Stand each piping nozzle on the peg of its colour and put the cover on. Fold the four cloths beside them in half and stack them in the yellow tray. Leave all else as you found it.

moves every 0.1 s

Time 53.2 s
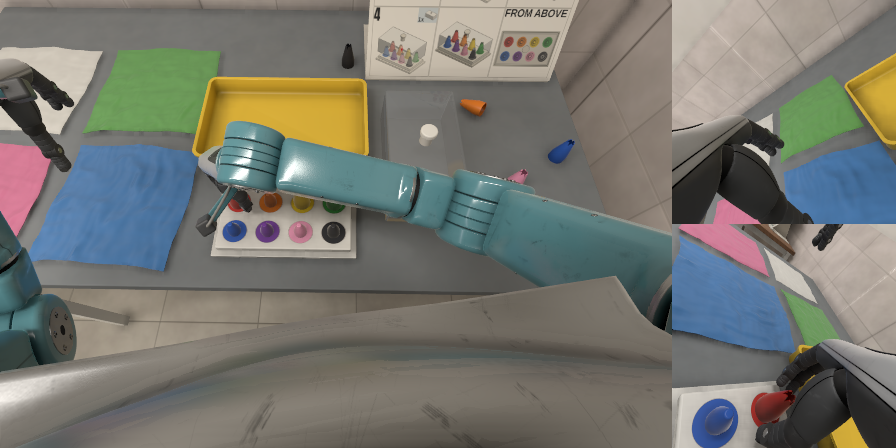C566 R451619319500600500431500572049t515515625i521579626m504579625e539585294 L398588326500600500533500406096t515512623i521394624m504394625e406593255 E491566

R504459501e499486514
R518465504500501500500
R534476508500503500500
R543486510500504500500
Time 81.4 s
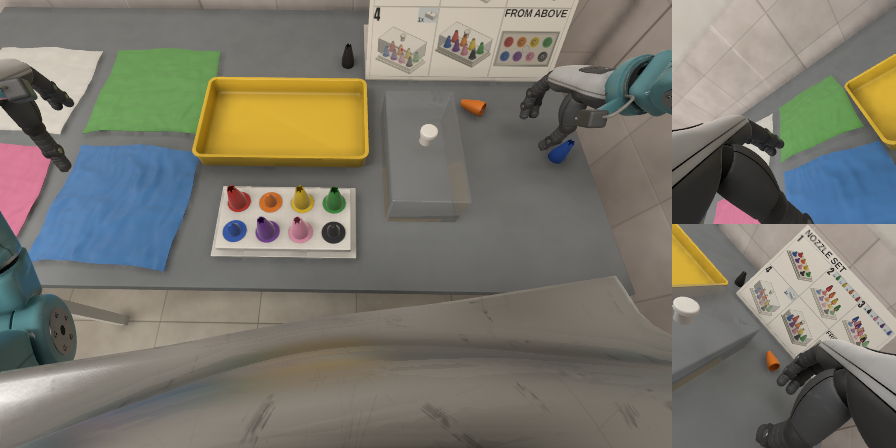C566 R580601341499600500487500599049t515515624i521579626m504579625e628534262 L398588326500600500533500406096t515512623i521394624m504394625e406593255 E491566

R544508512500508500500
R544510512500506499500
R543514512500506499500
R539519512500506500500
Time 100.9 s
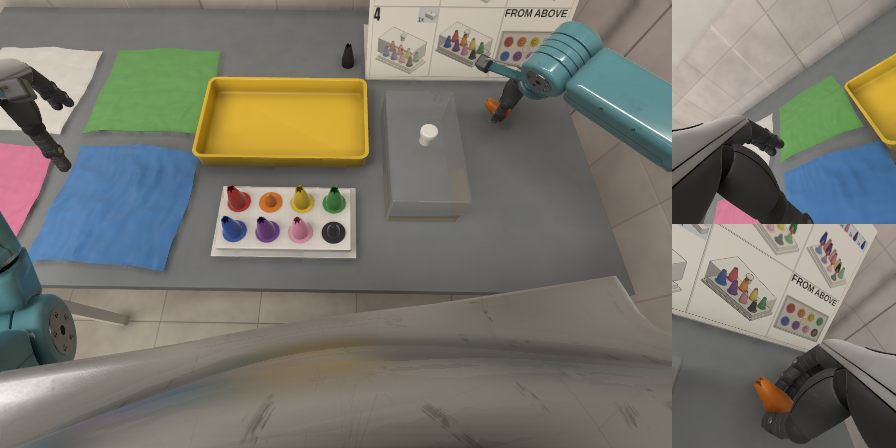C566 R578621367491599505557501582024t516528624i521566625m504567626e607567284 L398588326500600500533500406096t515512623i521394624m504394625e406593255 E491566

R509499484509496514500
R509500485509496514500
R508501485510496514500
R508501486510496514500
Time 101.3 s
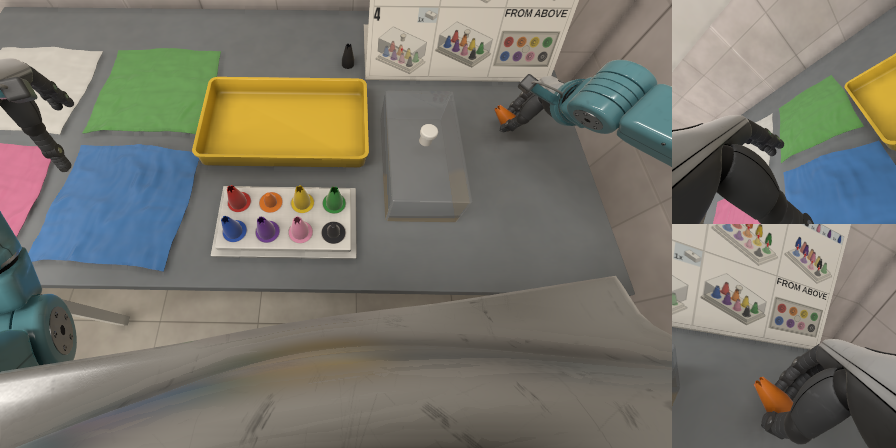C566 R580620361473595516552501585024t516528624i521566625m504567626e618561271 L398588326500600500533500406096t515512623i521394624m504394625e406593255 E491566

R507502486509496514500
R507503486508495515500
R507504485507495516500
R507504486507495516500
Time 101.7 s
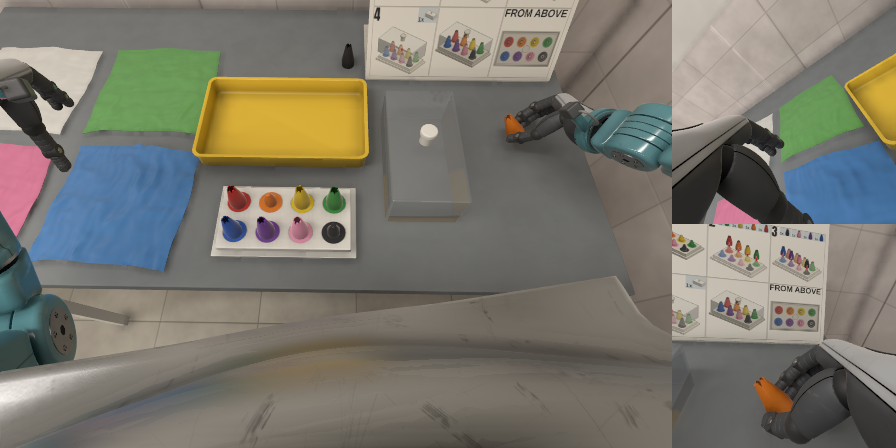C566 R582621355452584524546501589024t516528624i521566625m504567625e625552262 L398588326500600500533500406096t515512623i521394624m504394625e406593255 E491566

R505504486507495515500
R504505486506495515500
R504507487506494515500
R505507487507494515500
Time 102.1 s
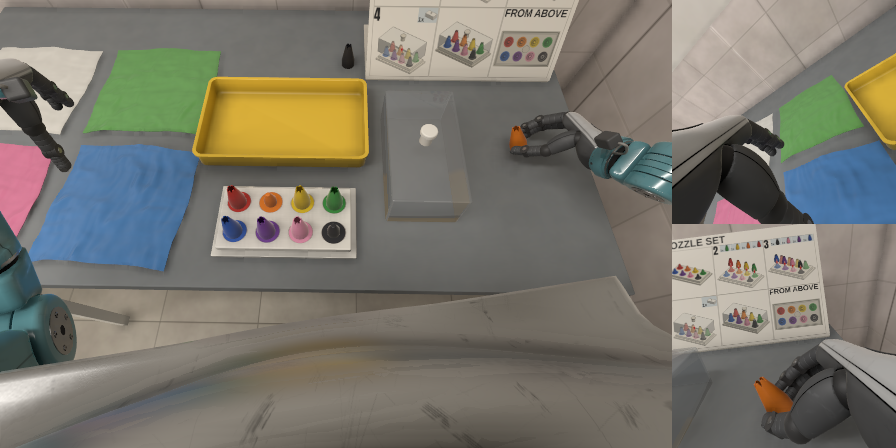C566 R584623350432569527538502592024t516528624i521566625m504567625e626552256 L398588326500600500533500406096t515512623i521394624m504394625e406593256 E491566

R505506487507495515500
R504505488506496514500
R503505490505496512500e495515493
R502504492504497509500
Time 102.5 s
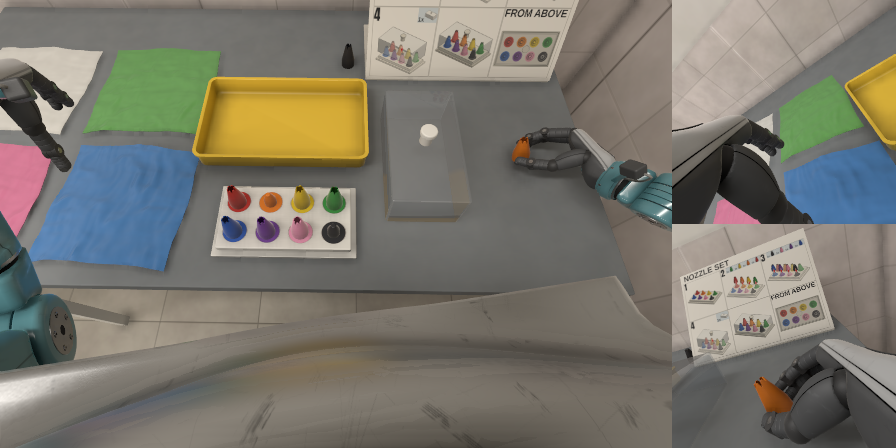C566 R585624345418551527532501595024t516528624i521566625m504567625e625558253 L398588326500600500533500406096t515512623i521394624m504394625e406593255 E491566

R501503494503498506500
R500501497501499503500
Rt501509498
R500500501
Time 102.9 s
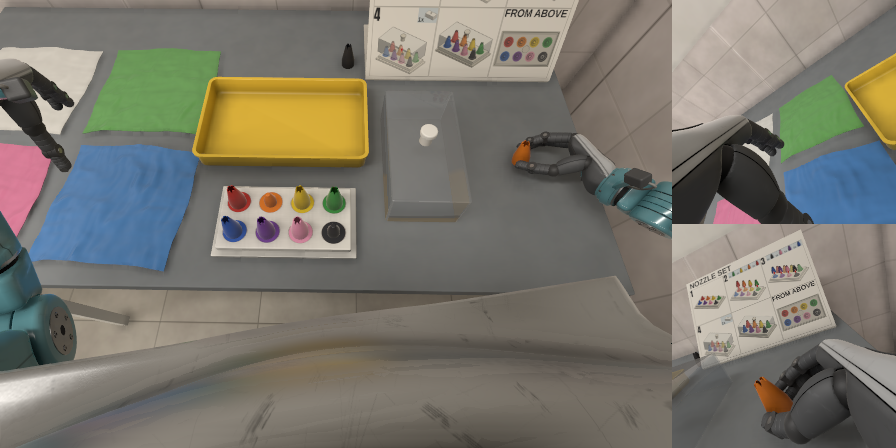C566 R585625343415546527530500595024t516528624i521566625m504567625e624560252 L398588326500600500533500406096t515512623i521394624m504394625e406593255 E491566

hold
hold
hold
R500501500
R500504500
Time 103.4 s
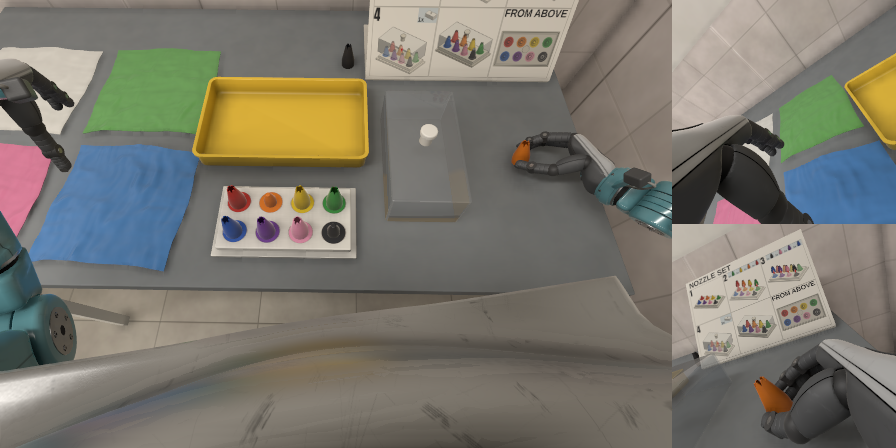C566 R585625343415546527530500595024t516528624i521566625m504567625e624560252 L398588326500600500533500406096t515512623i521394624m504394625e406593255 E491566

R500506500
R500506500
R500505500
R500506500
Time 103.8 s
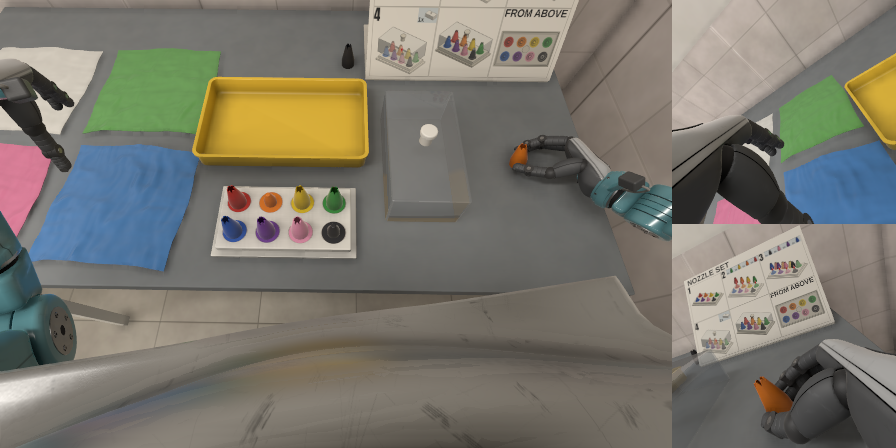C566 R585628343415546527530500595024t516528624i521566625m504567625e623562252 L398588326500600500533500406096t515512623i521394624m504394625e406593255 E491566

R500504500
hold
hold
Rt500506499i499497499m500497499
Rt500501500i500499500m500499500
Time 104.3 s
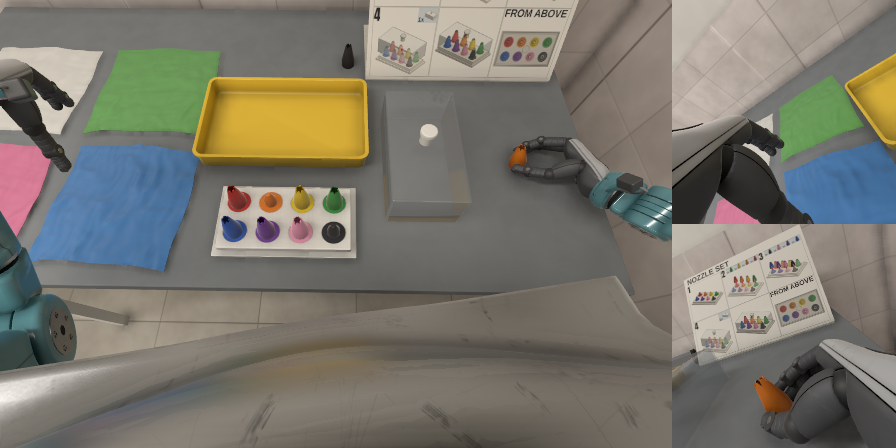C566 R585628343415546527530500595024t516527625i521566625m504567625e622563253 L398588326500600500533500406096t515512623i521394624m504394625e406593255 E491566

Rt500499500i500501500m500501500
R500501500t500499500i500502500m500502500
Rt500499500i500502500m500503500
Rt500498500i500503500m500504500
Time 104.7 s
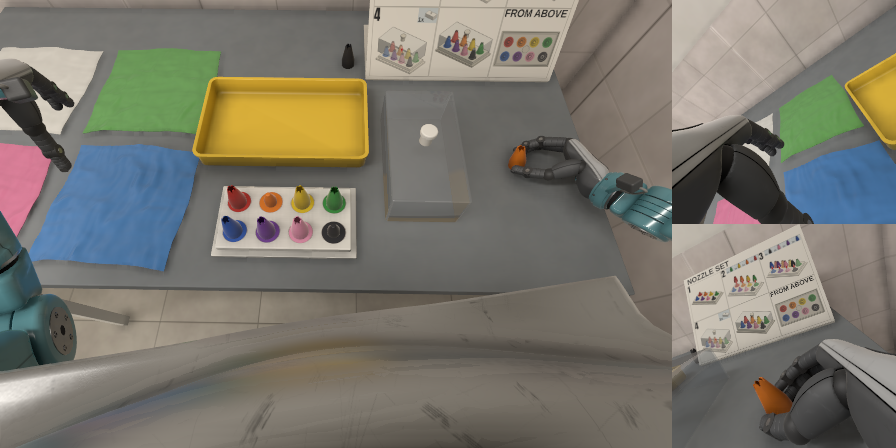C566 R585629343415546527530500595028t516525625i521568625m504567625e622563253 L398588326500600500533500406096t515512623i521394624m504394625e406593256 E491566

Rt500493499i500507500m500509500
Rt499489499i500511500m499515500
Rt499491500i500508501m499515501
Rm499513500
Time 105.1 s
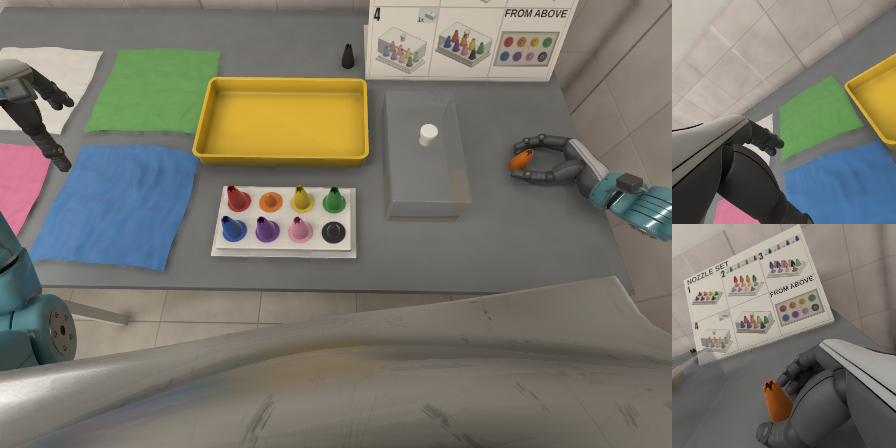C566 R585629343415546527530500595049t515515624i521579625m504580625e622563253 L398588326500600500533500406096t515512623i521394624m504394625e406593256 E491566

Ri500501500m499509501
Rm499506501
Rm499503501
Rm499502501
Rm499501501
R500501500500500501500m499500501
Rm499500501
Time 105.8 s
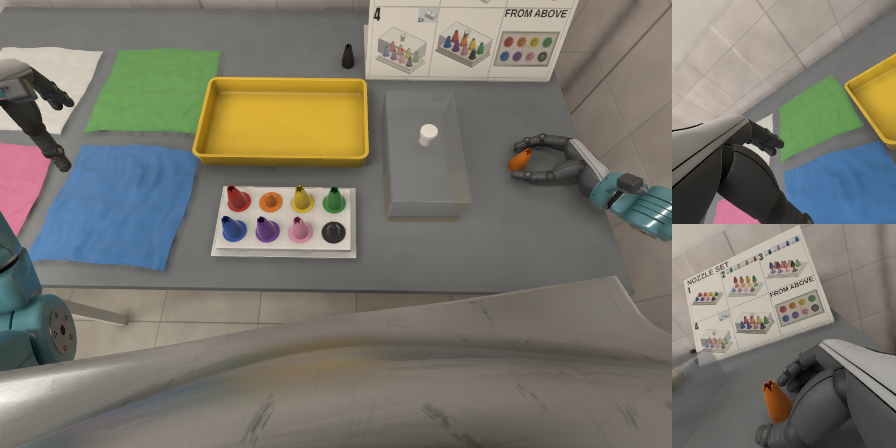C566 R586628343415546527530500595052t515514625i521579625m504583625e622563252 L398588326500600500533500406096t515512623i521394624m504394625e406593256 E491566

R499501500500500500500m499499501
hold
Rm499498500
R499502500
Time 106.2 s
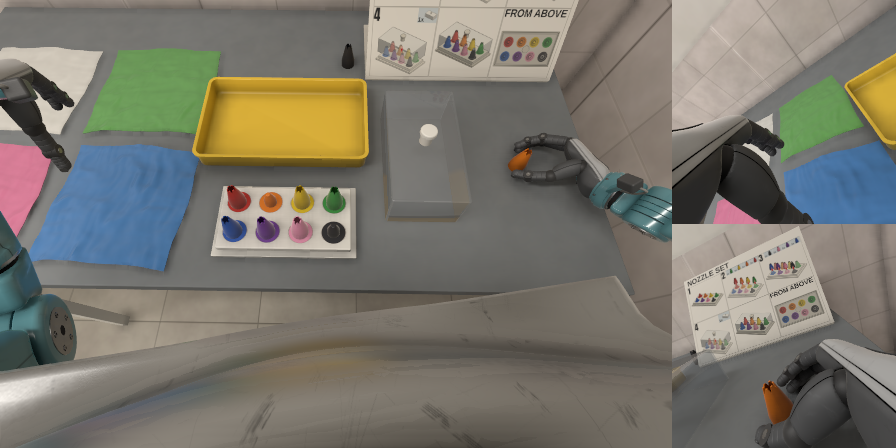C566 R586628343415545527530499595051t515514625i521579625m504582626e622563252 L398588326500600500533500406096t515512623i521394624m504394625e406593255 E491566

Rm500498500
Rm500498500
R499501499499500499500m500497500
R499500499498500496500
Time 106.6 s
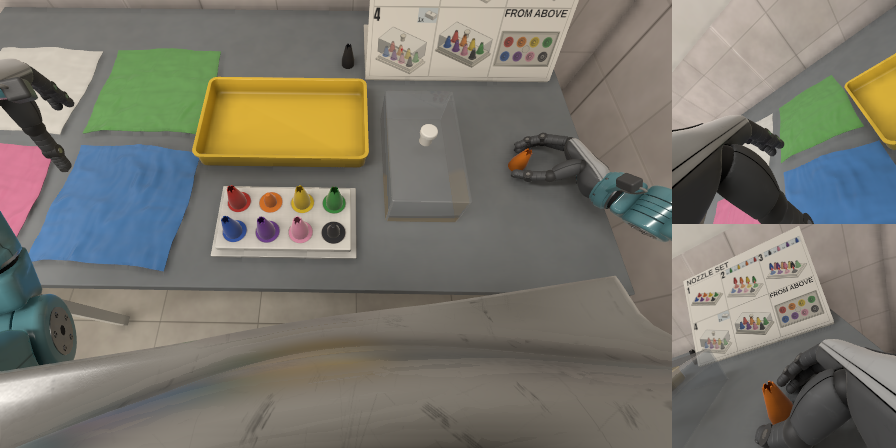C566 R586628343416547527530499595051t515514625i521579625m504581626e622563252 L398588326500600500533500406096t515512623i521394624m504394625e406593255 E491566

R499499499496499492500
R499497498495499488500m499497500
R499497498494500485500
R499497499494500484500m499498499
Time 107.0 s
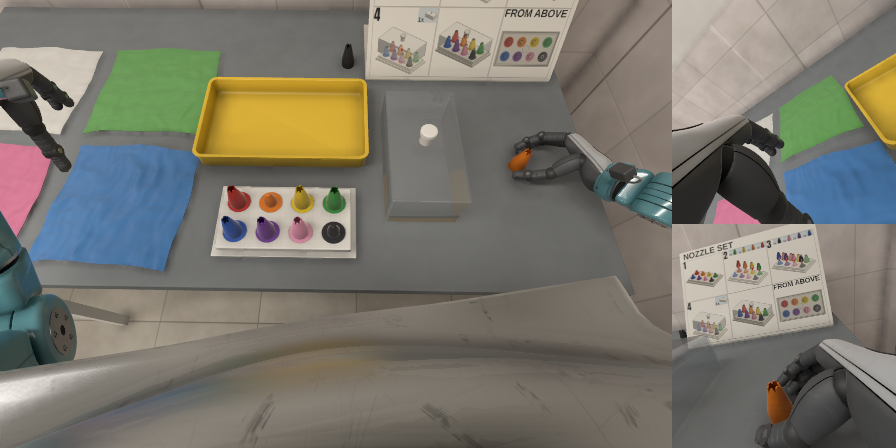C566 R586628343424561523530501595050t515514625i521579625m504579626e625556253 L398588326500600500533500406096t515512623i521394624m504394625e406593255 E491566

R498498500495500484500
R498498500495500484500
R498498501495500484500m501501500
R498498501495500484500m501502500
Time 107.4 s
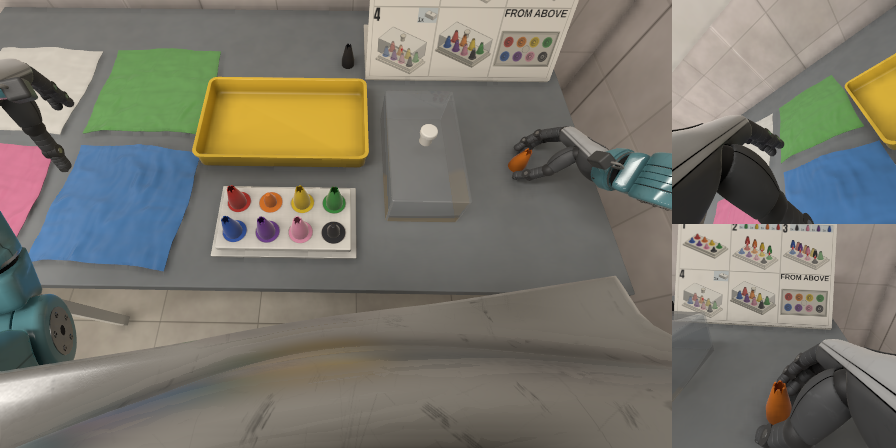C566 R585628343443581518530501595049t515514625i521579625m504578625e627548256 L398588326500600500533500406096t515512623i521394624m504394625e406593255 E491566

R498498501495500484500
R498499501495500483500
R498500501494500483500
R497500500494500484500
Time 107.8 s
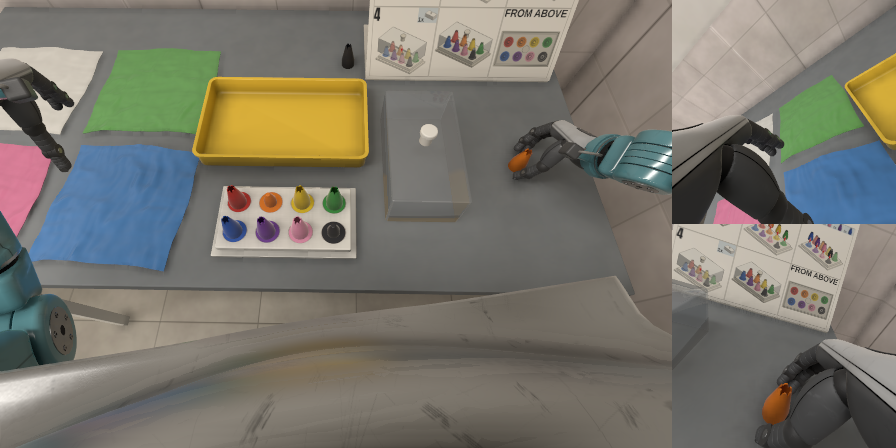C566 R585628343465593511531501595050t515514625i521579625m504580625e627545260 L398588326500600500533500406096t515512623i521394624m504394625e406593255 E491566

R497500500495500484500
R497501501495500484500
R498502501495499484500
R498502501495499486500
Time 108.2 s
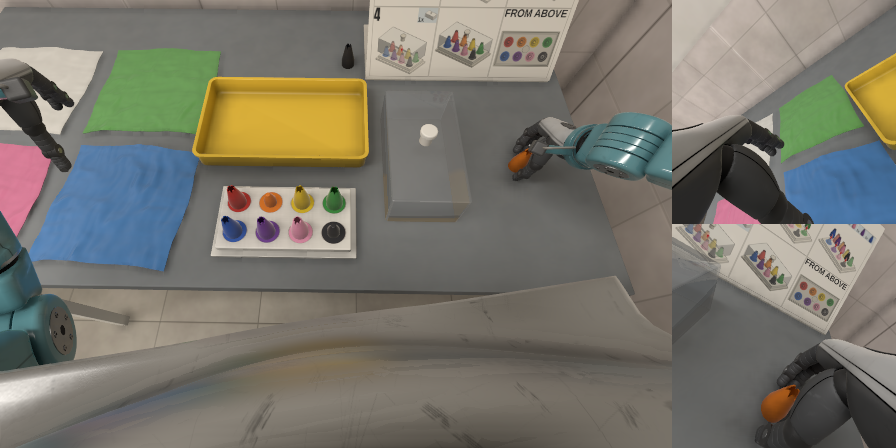C566 R585629343487599503530501595050t515514625i521579625m504580625e625551263 L398588326500600500533500406096t515512623i521394624m504394625e406593255 E491566

R498501501496500488500
R498501501497500491500
R499501500498500494500
hold
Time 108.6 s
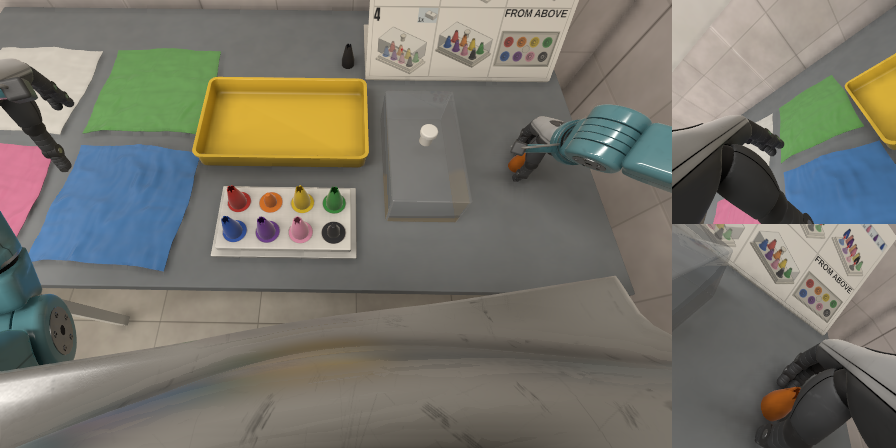C566 R585629343499600499530501595050t515514625i521579625m504580625e622556265 L398588326500600500533500406096t515512623i521394624m504394625e406593255 E491566

R500500500500500499500
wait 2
Rt500504499i500496500m500497500
Rt500505499i500495500m500496500
Rt500505500i500495500m500496500
